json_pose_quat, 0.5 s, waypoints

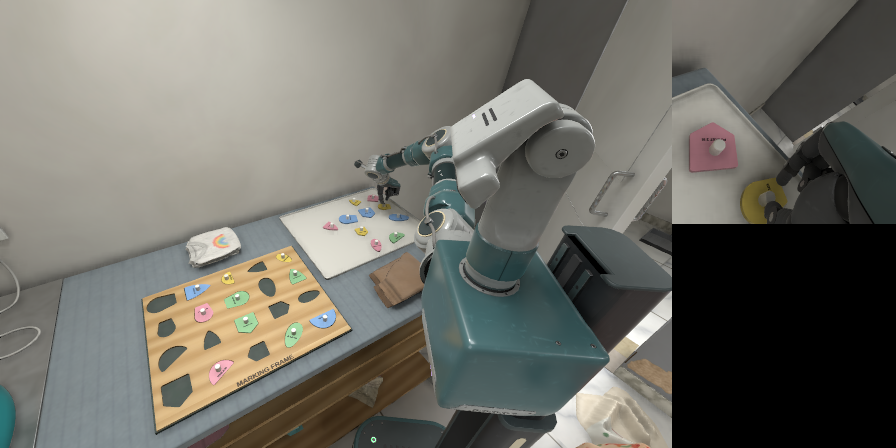R 122 -808 44, -2 -1 -100, -64 -77 2, 8, tips 15 30 123, 16 63 124, 6 43 73, -10 40 64, -21 39 58. Base. Camera 246 315 735, 6 -80 -60, -100 -9 2
{"arm": {"position": [0.122, -0.808, 0.044], "rotation": [0.008, 0.940, -0.340, -0.008], "gripper": 0.008, "thumb": [0.015, 0.030, 0.123], "index": [0.016, 0.063, 0.124], "middle": [0.006, 0.043, 0.073], "ring": [-0.010, 0.040, 0.064], "little": [-0.021, 0.039, 0.058]}, "base": [0.000, 0.000, 0.000]}

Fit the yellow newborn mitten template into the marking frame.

{"arm": {"position": [0.121, -0.808, 0.026], "rotation": [0.009, 0.941, -0.340, -0.008], "gripper": 0.003, "thumb": [0.015, 0.034, 0.124], "index": [0.016, 0.058, 0.125], "middle": [0.006, 0.043, 0.075], "ring": [-0.010, 0.040, 0.066], "little": [-0.021, 0.039, 0.059]}}
